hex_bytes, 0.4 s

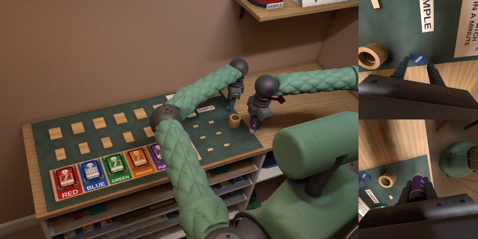R 393 1041 1069, 0 100 0, 39 0 -92, 29. L 327 1124 1290, 0 100 -1, -5 1 100, 48. Base. Camera 1163, 5 69 72, 100 -7 0

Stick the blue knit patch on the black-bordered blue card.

7F78027FC800800800CEC7FB7FF8297F77F67EA8F5800800800
